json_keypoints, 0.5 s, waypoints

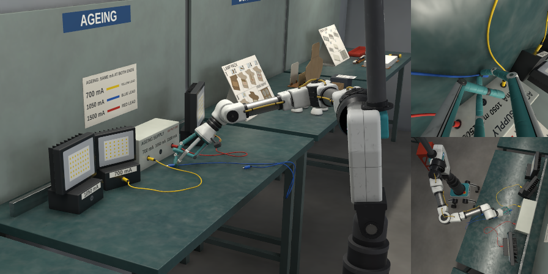R 727 -418 8, 61 31 -73, 65 34 68, 35, tips 0 53 154, 8 4 199, -9 4 199. Base. Camera 127 1679 811, 22 -93 -30, -97 -23 1
{"arm": {"points": [654.0, -455.1, 95.2, 709.3, -427.0, -11.2, 744.8, -408.3, 26.5], "thumb": [0.0, 53.0, 154.4], "index": [8.3, 4.3, 198.7], "middle": [-8.5, 4.3, 199.0]}, "base": [0.0, 0.0, 0.000]}

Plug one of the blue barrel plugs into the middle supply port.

{"arm": {"points": [653.7, -455.3, 93.8, 706.2, -428.6, -15.4, 746.8, -407.2, 27.4], "thumb": [0.0, 52.2, 154.0], "index": [-15.0, -4.7, 189.1], "middle": [14.7, -4.9, 189.0]}, "base": [0.0, 0.1, 0.000]}
